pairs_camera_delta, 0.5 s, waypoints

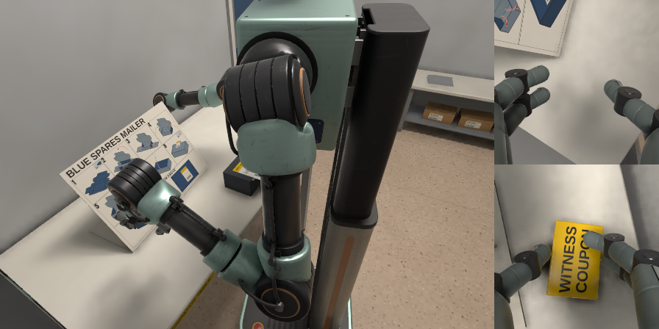R -406 -33 1208, -38 89 25, -78 -45 44, 39, tips 0 -33 146, 12 14 147, -12 32 147. L -249 151 725, -21 50 84, 94 35 3, 52, tips 0 35 145, 12 -33 147, -12 -34 146. Base. Camera 750, -6 -76 -64

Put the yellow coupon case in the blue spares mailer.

R: position x=-1 y=-10 z=-8 rotation rx=+0.1 ry=-0.1 rz=+0.1 grip=-7 thumb thumb_x=+0 thumb_y=+3 thumb_z=+0 index index_x=+0 index_y=-10 index_z=-1 middle middle_x=+0 middle_y=-2 middle_z=+0 | L: position x=+0 y=+0 z=+0 grip=+1 thumb thumb_x=+0 thumb_y=+0 thumb_z=+0 index index_x=+0 index_y=+0 index_z=+0 middle middle_x=+0 middle_y=-1 middle_z=+0 | base forward=+0 left=+0 turn_left=+0.0
